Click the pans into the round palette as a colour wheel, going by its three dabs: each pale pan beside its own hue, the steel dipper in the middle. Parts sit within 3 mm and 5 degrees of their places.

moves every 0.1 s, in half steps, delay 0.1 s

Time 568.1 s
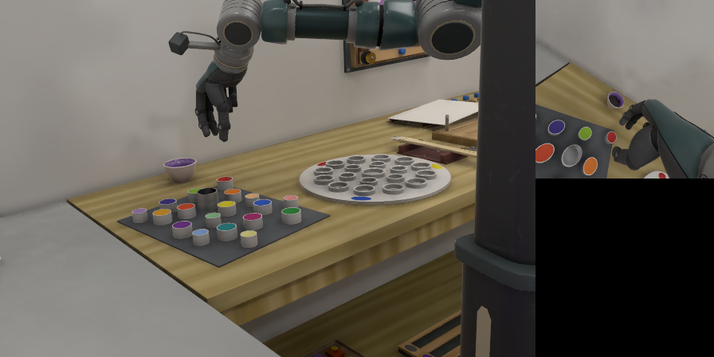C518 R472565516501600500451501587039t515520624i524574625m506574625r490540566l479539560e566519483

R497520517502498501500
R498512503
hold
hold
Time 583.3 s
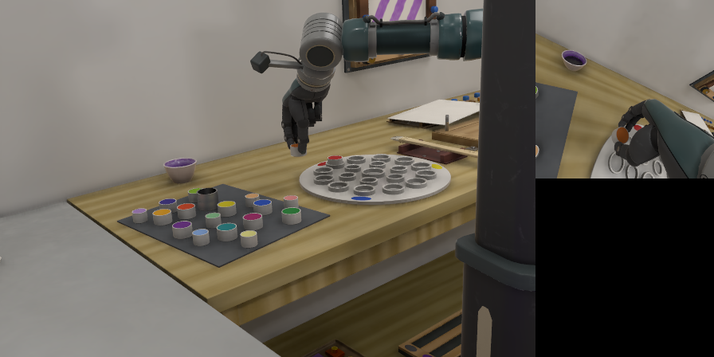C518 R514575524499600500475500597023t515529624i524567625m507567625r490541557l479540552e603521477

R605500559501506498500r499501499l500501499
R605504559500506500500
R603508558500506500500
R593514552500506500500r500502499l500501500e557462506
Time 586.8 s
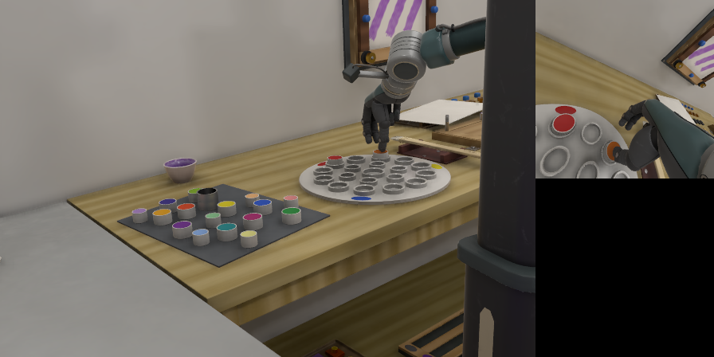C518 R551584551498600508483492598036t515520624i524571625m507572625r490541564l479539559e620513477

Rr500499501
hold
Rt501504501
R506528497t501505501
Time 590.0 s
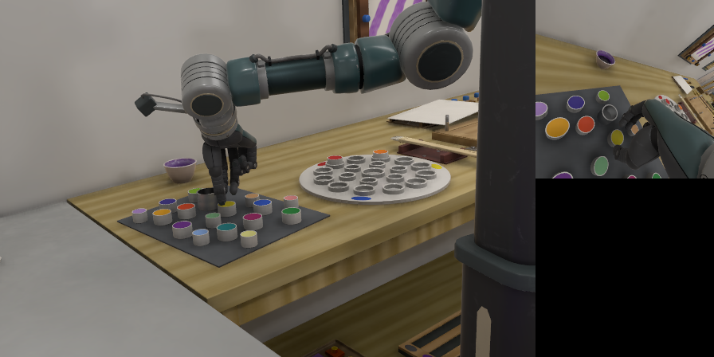C518 R476584487500600500518500598033t515523624i524570625m507571625r490540566l479539559e554526463

hold
R501508498
R501518498e495496509
R499524497e493494512
R498522499t500502500i500498500m500498500e492494514
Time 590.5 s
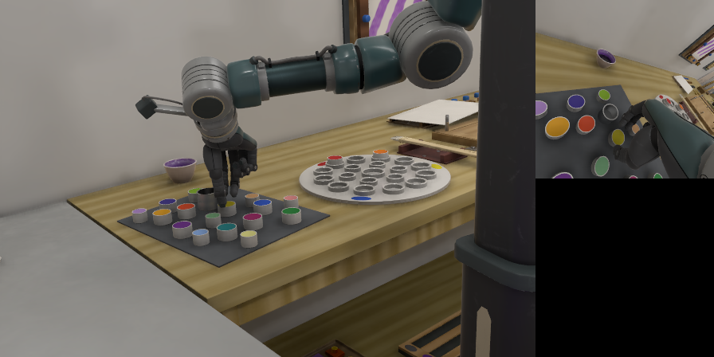C518 R476587487500600500518500598033t515523624i524570625m507571625r490540566l479539559e553526464

R499516497t500504500i500496500m500496500e494494510
Ri500496500e496492511
Rt500504500i500496500m500496500
R501498498t500502500i500499500m500499500e496494514
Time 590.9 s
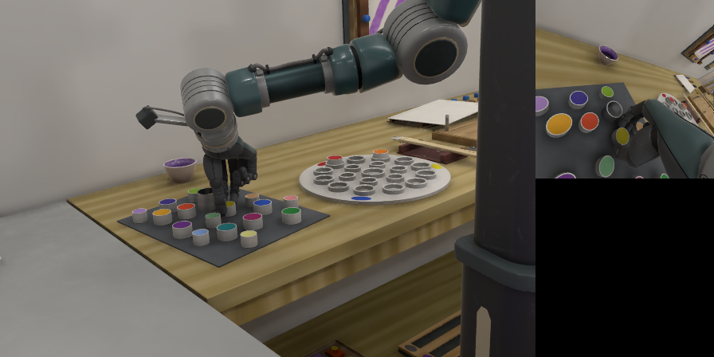C518 R476589487500600500518500598027t515525624i524567625m507568625r490540566l479539559e553525466

R501488498t501510498i499496499m500496499r500500498l500500499e498492520
R503474499t502518495i499492498m499492497r500500497l501500497e502490524
R506456501t502520494i499491497m499491496e509490524
R518446506500498500500t502520494i499489497m499489496r500500497
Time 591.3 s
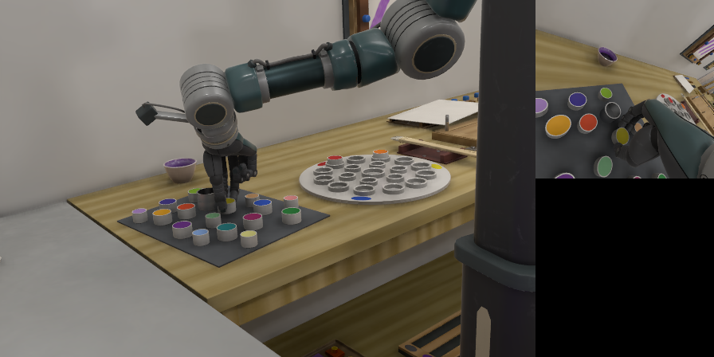C518 R476586487500600500518500598024t515528624i524567625m506567625r490540564l479539557e553523470

R545446517r500500497l501500498
R577460531l500500498
R597474540500498500500r500500497l500500498e596498542
R600484542t501520494r500500497l500500498e601492541
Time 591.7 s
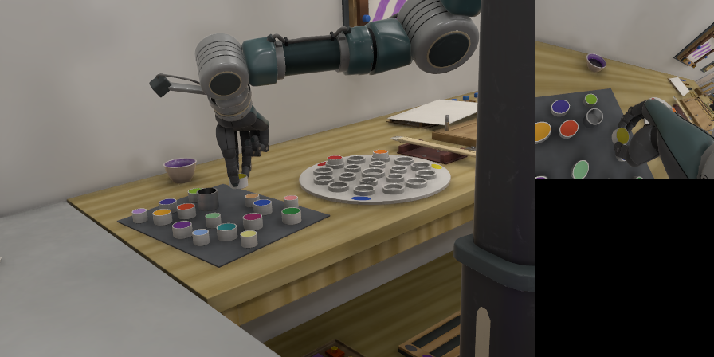C518 R486577492500600500517500599023t515528624i524566625m506566625r490540561l479539555e567523477

R599492541500496500500e600488535
R597498540r500501497l500501498e600486526
R597500540501498498500e601480522
R599500541501498498500e600474519
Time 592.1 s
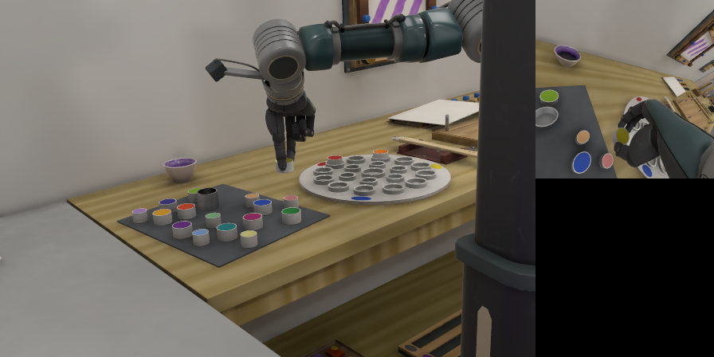C518 R506575500499600500515500599023t515528624i524566625m506566625r490540558l479540553e588520483

R599500541e600470515
R599500541500498500500r499501499l500501499e601464510
R597500540500498500500e598460506
R597500540e595454504
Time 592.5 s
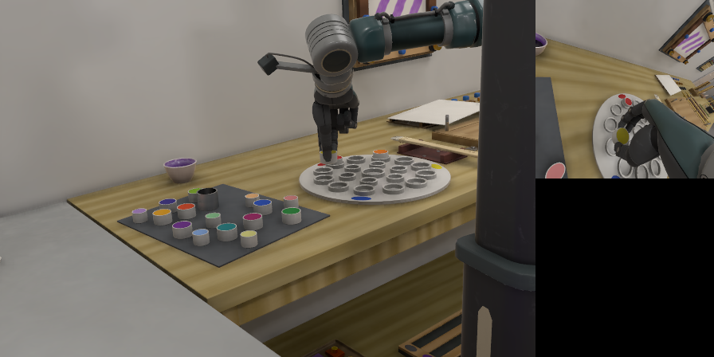C518 R526575509500600500513500599023t515528624i524566625m506566625r490541557l478541551e607513485

R599500541501498498500r500502499e591450500
R599500541501496498500e588446496
R600506540e583444493
R596508538500498500500e575444491
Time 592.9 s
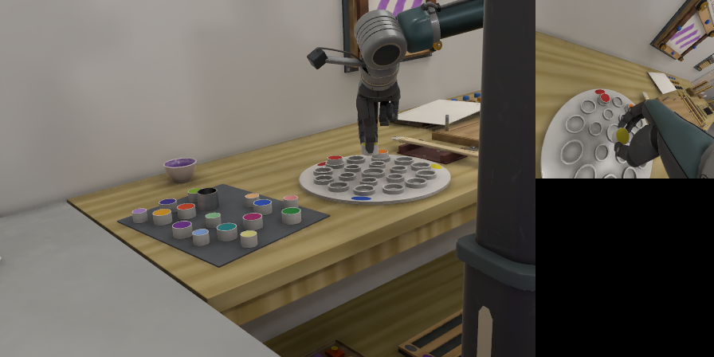C518 R546575518500600500511500599023t515528624i524566625m506566625r490543556l478541551e625503485

R589512538500498500500e564448489
R579518535e551456488
R560524524500498500500e534472490
R540528514
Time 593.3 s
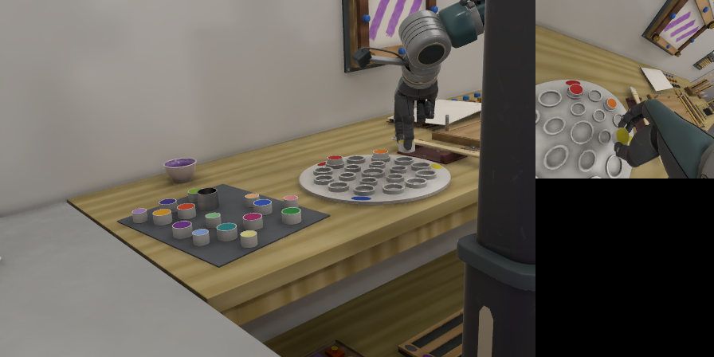C518 R562578524500600500510500599023t515528624i524566625m506566625r490543556l478541551e633496483

R518524506
R506518501
R501510498
R499506497
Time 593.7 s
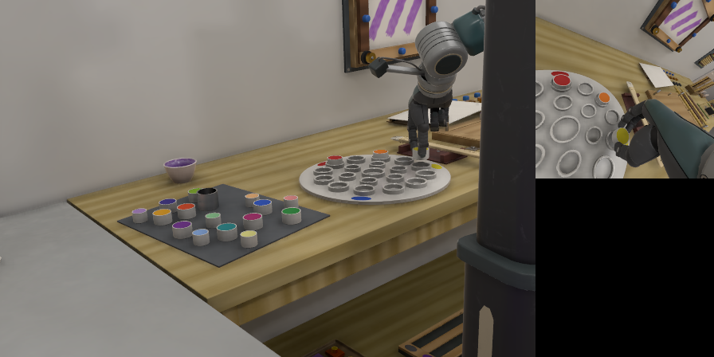C518 R568583527500600500510500600023t515528624i524566625m506566625r490543556l478541551e635495482

hold
hold
hold
R499506497
R499514497
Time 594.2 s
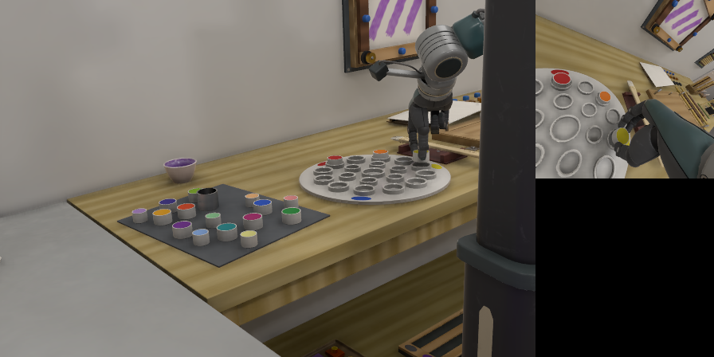C518 R568584527500600500510500600023t515528624i524566625m506566625r490543556l478541551e635495482

R500518496
R499516497t500515496i499492498m501493498
R499510497t500505499i499497499m500498499
R498506499t500499500i500501500m500501500
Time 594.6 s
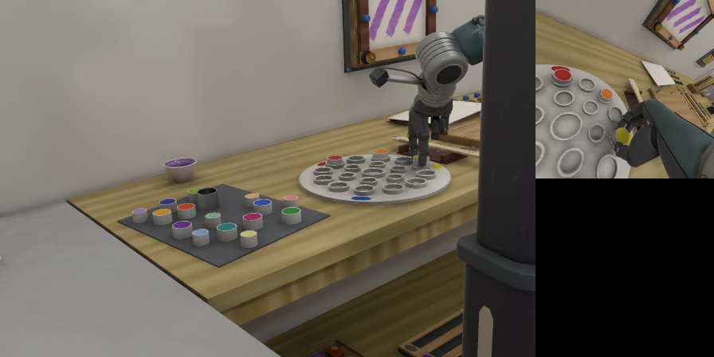C518 R568587527500600500510500600024t515527624i524566625m506567625r490543556l478541551e634497481

Rt500499500i500502500m499501500
Rt500499500i500502500m500502500
R501498498t500498500i500503500m500503500
R501492498t501498500m500504500
R500480500504500500500
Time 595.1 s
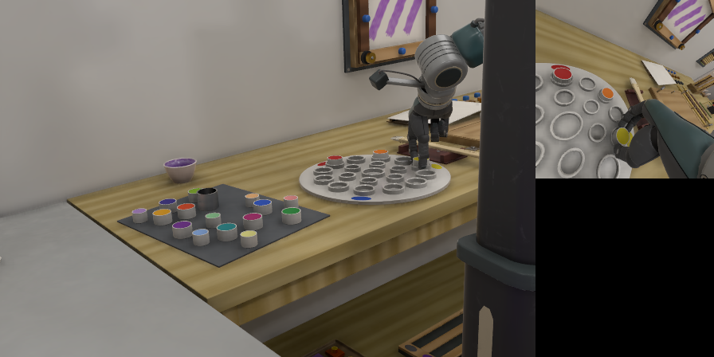C518 R568587527500600500510500600030t514524624i524569625m506569625r490543556l478541551e634497481

R499472506507500500500i500502500m500501500r500498502l500499501
R502478520512500500500t500499500r500499504l500499503
R504490533514500499500r500497505l501497504
R505510526r500499506l501499505
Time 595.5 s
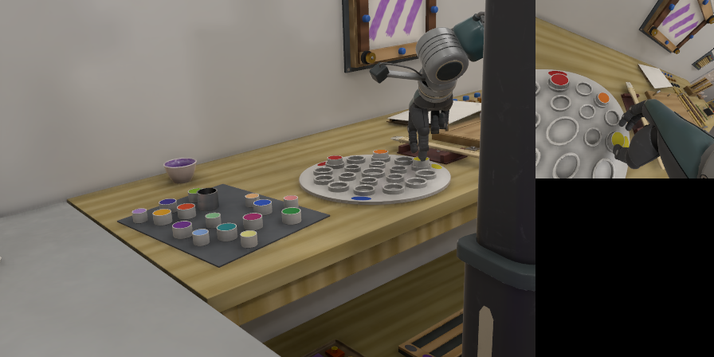C518 R568583530500600505510495599033t515523624i524571625m506571625r490542558l478540553e635496481

R503524511
R504530500501500498500r500500504l500500503
R506540497e488514500
R507540500r500500502l500500502
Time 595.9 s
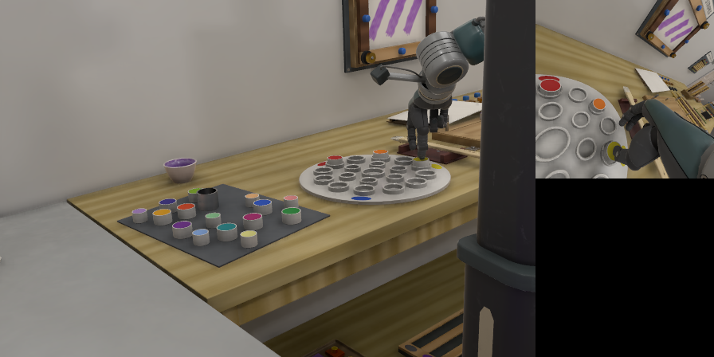C518 R569584533500600508509492599034t515522623i524571625m506571625r490540564l479539558e634497482

hold
Rt501500502
R507538500
hold
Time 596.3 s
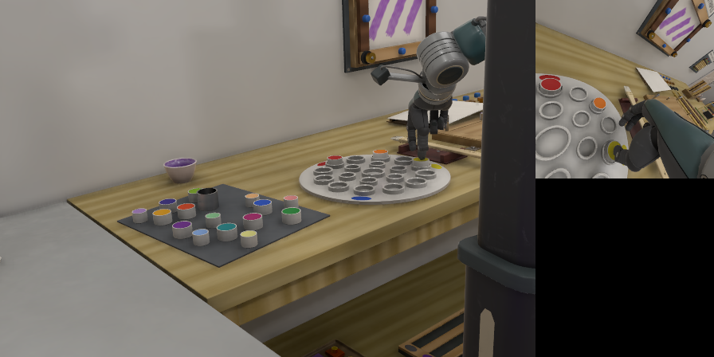C518 R569584533499600507509493599035t514521623i524571625m506571625r490540565l478539559e634496482

R506526497t502501502
R506504497
R498484496t500499501m501501500r500500501
R479468492t499505499i499496500m501497500r500500499
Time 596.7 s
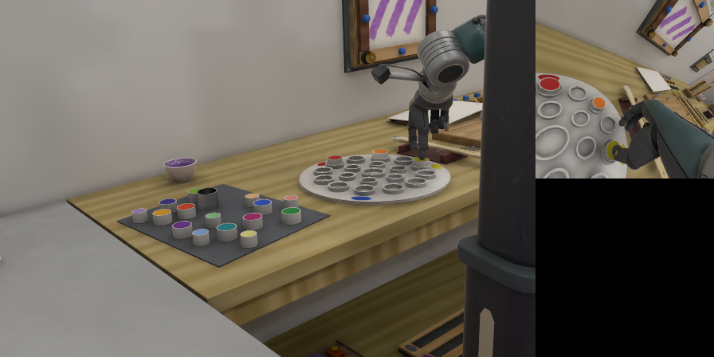C518 R570584533500600506509494599034t517522625i524571625m506571625r490540565l478539559e635496482

R449458484503500499500t498501499i500499500m500500501r500500501
R422464475500500500500
R400476474i500502500r500500501e443536522
R387486471498500499500e426546524
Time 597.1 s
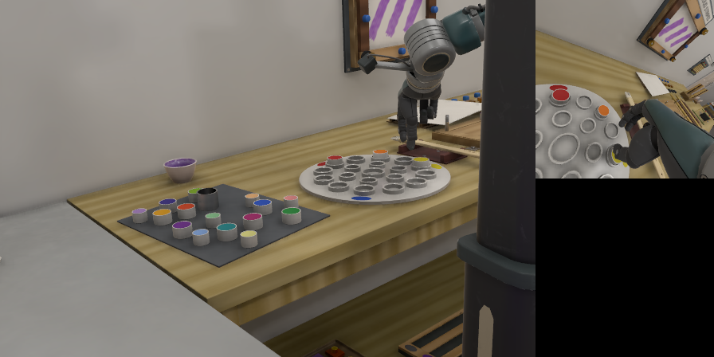C518 R559577530500600507510493599032t515523624i524570625m506571626r490540566l478539559e628500485

R382492473e413548521
R379496469497500501500e407550513
R379498469497500501500e402546510
R379498469e396542507
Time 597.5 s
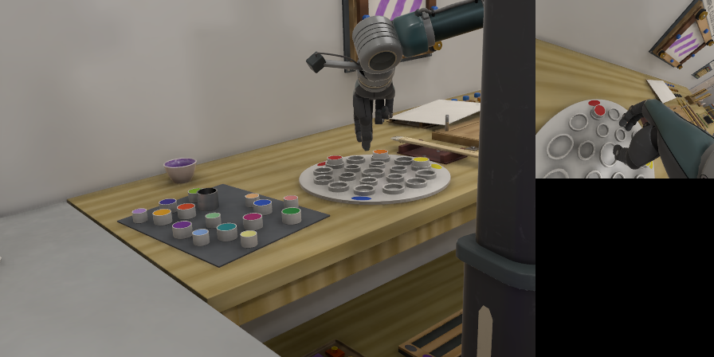C518 R535576525500600506510494599033t515523624i523571625m506571626r490540566l478539559e610510488

R379498469497500501500e393536505
R379498469e391530501
R381500470497500501500e387522494
R381498470e385516491
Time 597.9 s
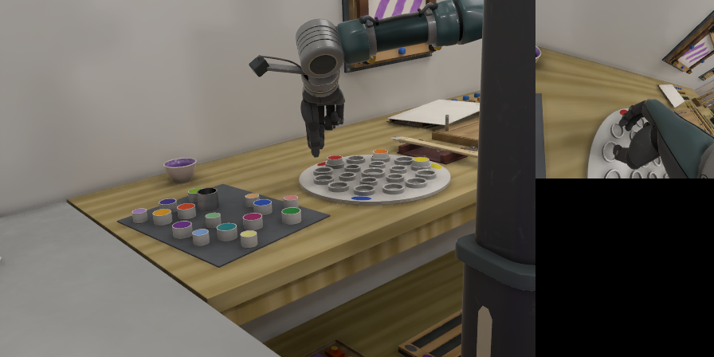C518 R514576520500600504510496599033t515523624i523571625m506571626r490540566l478539559e593515488

R381498470498500499500e384510485
R379500469e381504481
R378500471497500501500e381496477
R379502469e381488470
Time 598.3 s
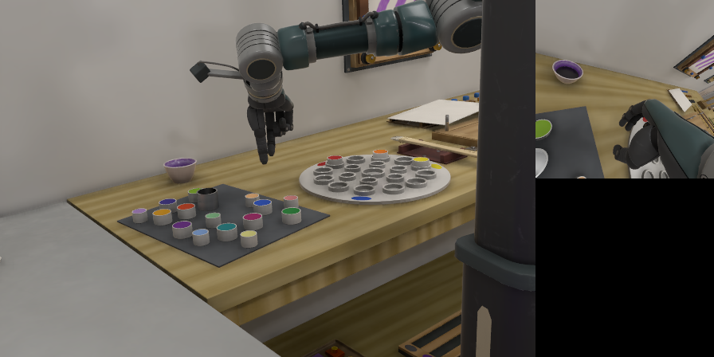C518 R490576514501600503510497599033t515523624i523571625m506571626r490540566l478539559e570517486

R387508471497498501500e385478470
R401512472e394464480
R424520479499500502500e413460486
R451526485499500502500e437468489
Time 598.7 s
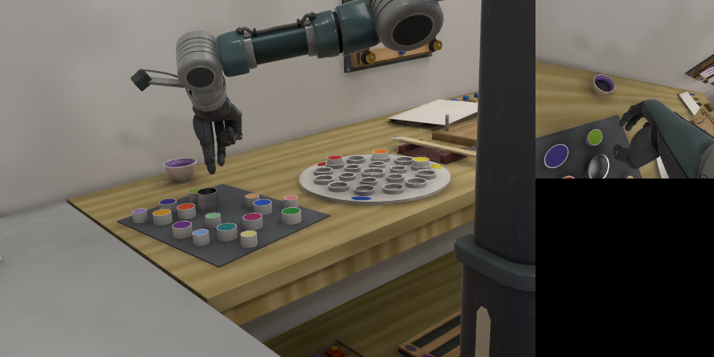C518 R465578509501600501509499600033t515523624i523571625m506571626r490540566l478539559e542511480

R476528493e461480491
R493524496e479488497
R501516498
R501508498
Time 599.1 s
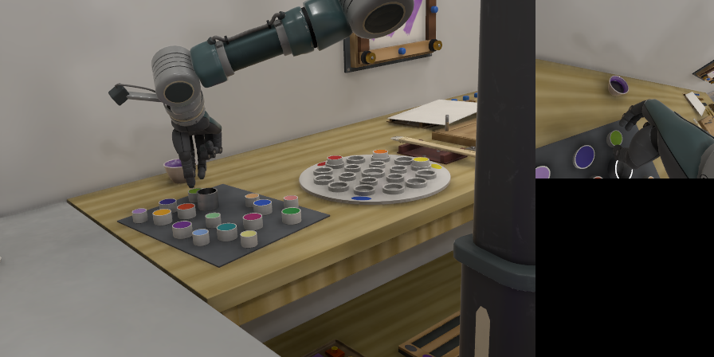C518 R460584508500600500509500600033t515523624i523571625m506571626r490540566l478539559e537508478

hold
R501500498
R501500498
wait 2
R501508498
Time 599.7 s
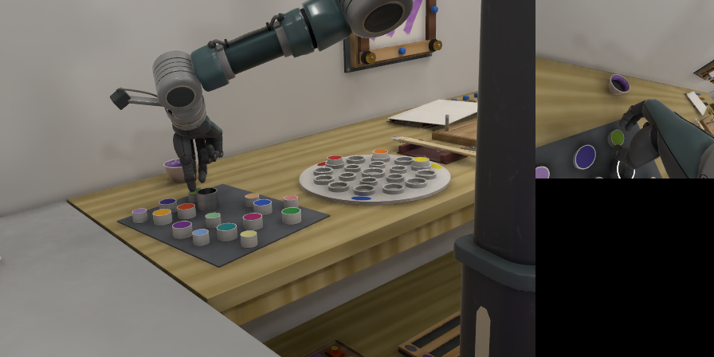C518 R460584508500600500509500600033t515523624i523571625m506571626r490540566l478539559e537508478

R503516499
R503522499
R502522501t500502500i500498500m500496499
R501516498t500504500i500496500m500494499
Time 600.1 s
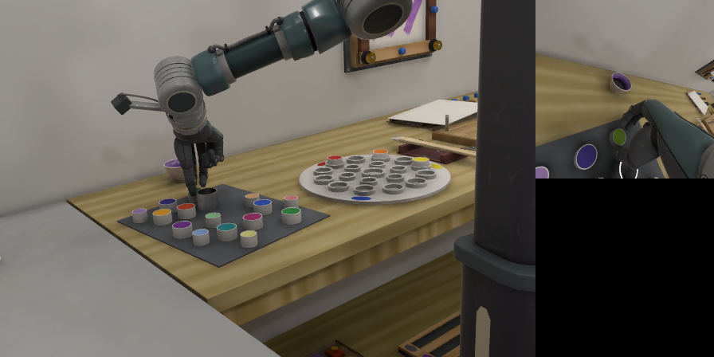C518 R461587508500600500509500600033t515523624i523571625m506571626r490540566l478539559e536509477

R499508497t500504500i500496500m500495500
Rt500504500i500496500m500496500
R501498498t500502500i500499500m500499500
R501486498t501509498i500497499m500496498r500500498l501500499
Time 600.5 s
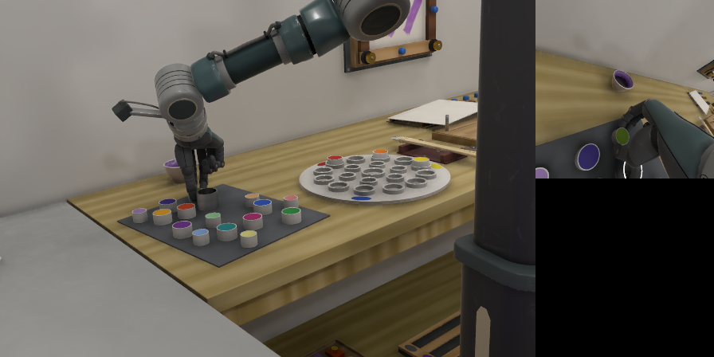C518 R461589508500600500509500600026t515525624i524567625m506567626r490540566l478539559e535509476

R503474499t502516496i499494498m500493497r500500497l501500497
R508456498t502518495i499492498m500492497
R521446500t501515496r500500497
R552446502t501513496r500500497l501500498e564500553
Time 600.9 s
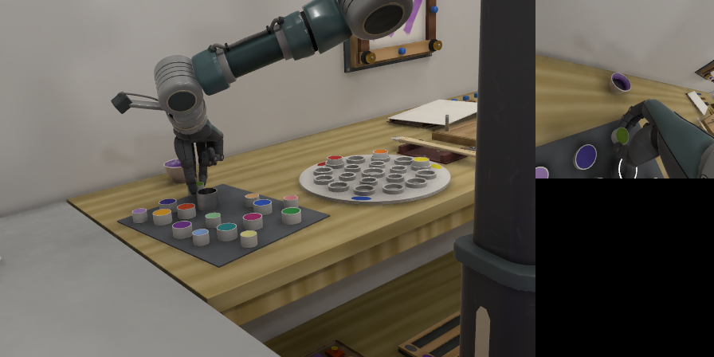C518 R461583508500600500509500600024t515527624i524567625m506566625r490540563l479539557e540509480

R585458506t501515496i499492498m500491497l501501498e590504560
R610474506t501518495i499491498m500490497r500500497l500501498e609508555
R617484506t502520494i499490497m500489496r500500497l500500498e615508542
R620494505l500500498e615506533
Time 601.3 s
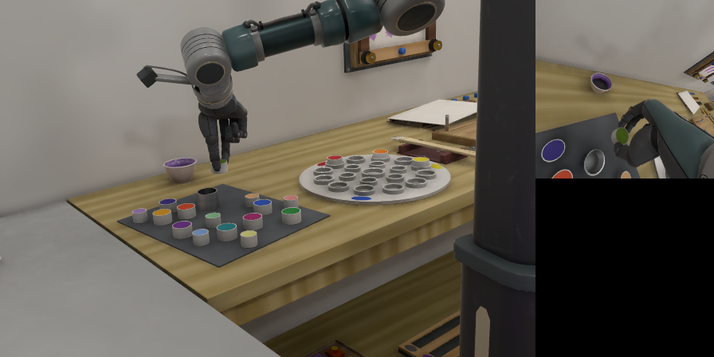C518 R478576509500600500509500600024t515527624i524566625m506566625r490540560l479540554e560510491

R617498506r500501497l500501498e614500527
R617500506e612496522
R617500506e612490515
R617502506r499501499l500501499e612484507
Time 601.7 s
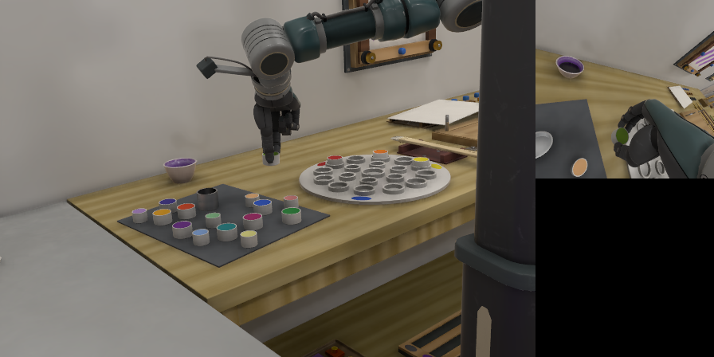C518 R499575510500600500509500600023t515527624i524565625m506565625r490541557l479541552e577510495

R615502505t501517495i498493498m500491496e609478504
R615502505t501514496i499494498m500493497r499501499e609472499
R615500505r500501499e608466494
R614500507e607460488
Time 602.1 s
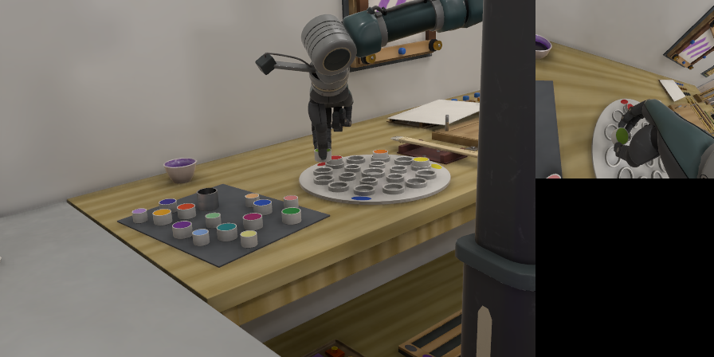C518 R525575512500600500509500600024t515527624i524566625m506566625r490542556l478542551e605504495

R615502505i499494499r500501499e604456484
R615504505e600452480
R614508504e594450474
R604514505e581452473
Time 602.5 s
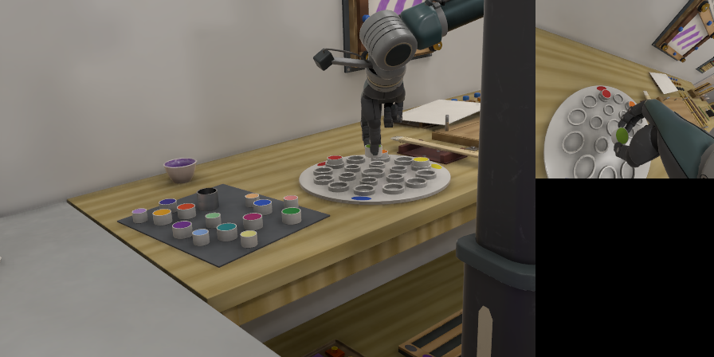C518 R549576513500600500509500600024t515527624i524566625m507566625r490543556l478542551e625495491

R590520504e564460475
R565526503
R541528501
R519524499
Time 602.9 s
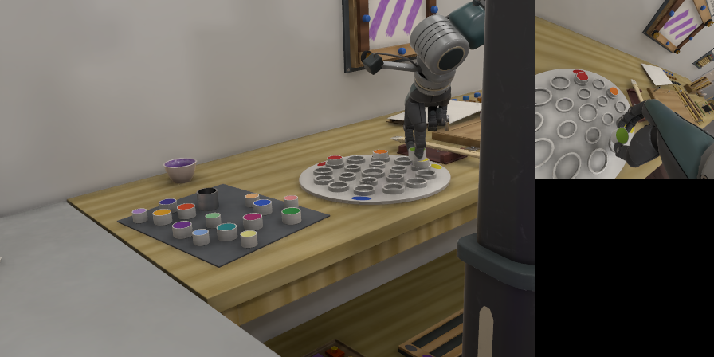C518 R565579514500600500509500600024t515527624i524566625m507566625r490543556l478542551e634490488

R508518498
R501510498
R499506497
hold
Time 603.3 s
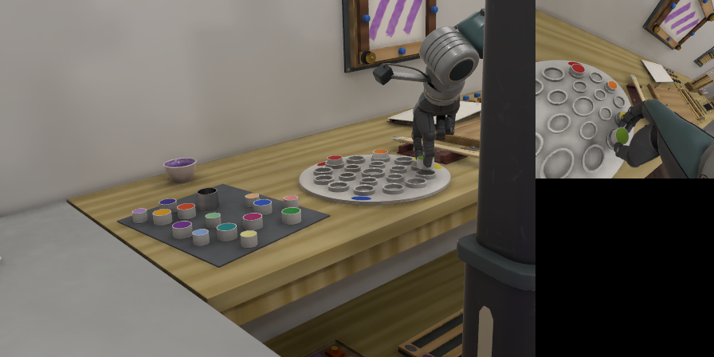C518 R567583514500600500509500600024t515527624i524566625m507566625r490543556l478542551e634491486

hold
hold
R499506497
R499512497
R499516497
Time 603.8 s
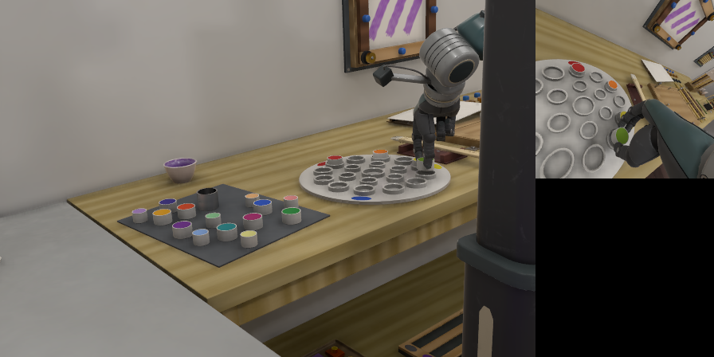C518 R567584514500600500509500600024t515527624i524566625m507566625r490543556l478542551e634491486

R499514497t501510498i499495499m500494498
R499510497t500503499i500498499m500498499
R499506497t500499500i500501500m500501500
Rt500499500i500502500
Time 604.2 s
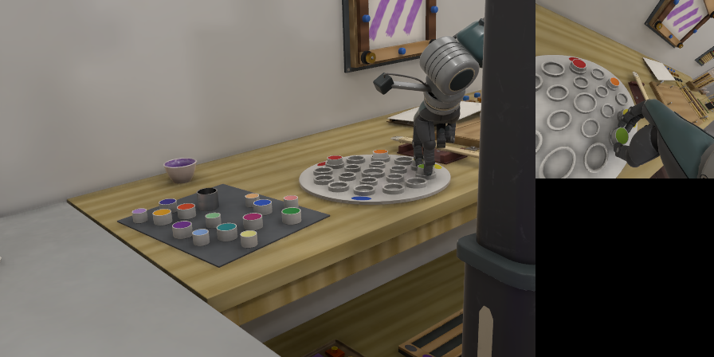C518 R567587514500600500509500600025t515526624i524566625m507566625r490543556l478542551e633493486

Rt500499500i500502500m500502500
R499498497t500498500i500503500m500503500
R498492499t500497500i500503500m500504500
R499480502503500499500
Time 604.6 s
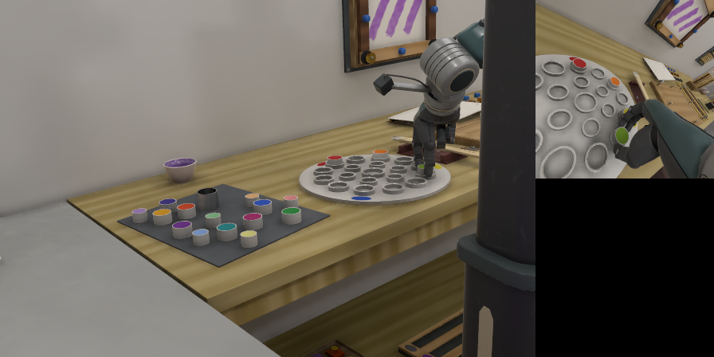C518 R567587514500600500509500600031t515524624i524570625m507569625r490543556l478542551e633493486

R500472507507502500500t500499500i500502500m500502500r500499502l500500502
R504478521512502500500r500498506l500499504
R504490533514500499500i499501500r500499505l501497505
R504510525r500499503l501498505e493502505
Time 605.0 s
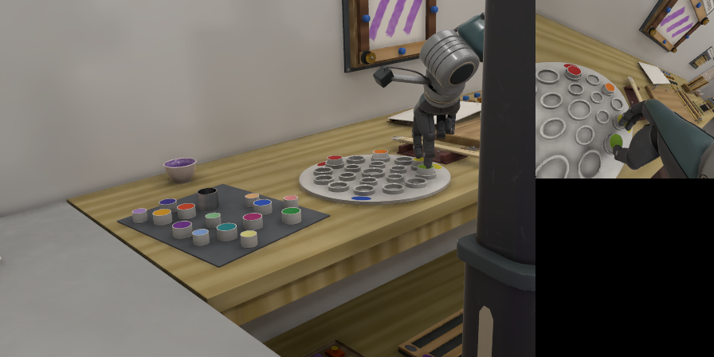C518 R568583518500600506510494599034t515522624i524572625m507571625r490541560l478541555e634491486

R503524511505500499500r500498503l500500503
R502532501r500498503l500500503
R506540497r500499503
R508540498t502500501
